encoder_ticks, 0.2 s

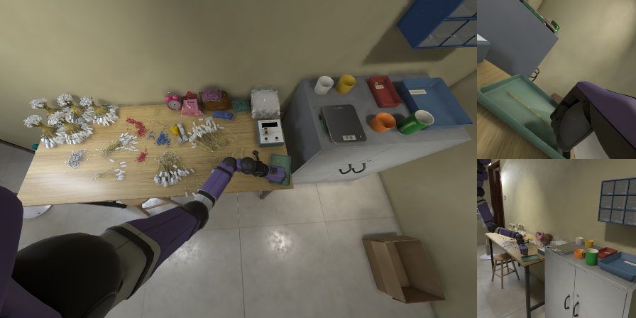R joints -57 10 70 61 -30 11, 436 264 24, 32 -5 -95, 93 -17 32, 0, tips 22 45 80, 18 50 119, 6 37 87, -9 32 78, -19 32 70. Torso joints 335. Base. Camera 204 56 843, 3 36 -93, 100 -8 0
1399,2158,2848,2743,1709,2175,0,22,45,80,18,50,119,6,37,87,-9,32,78,-19,32,70,335,0,0,2048

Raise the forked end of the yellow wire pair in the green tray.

1401,2159,2840,2738,1713,2182,0,21,46,80,17,50,119,6,36,86,-9,32,78,-19,32,71,335,0,0,2048
